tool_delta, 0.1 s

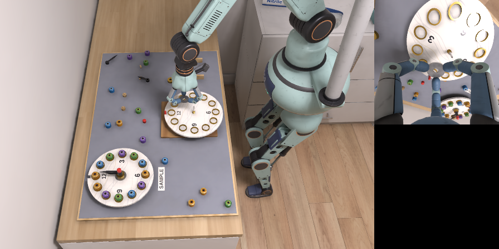R -6 1019 863, -1 100 0, 8 0 -100, 31, tips 0 -25 133, 20 11 133, -21 10 133. Base. Camera 1126, 0 81 59, 100 0 0

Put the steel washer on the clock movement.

R528514505500501494485t500505497i492496495m507496495
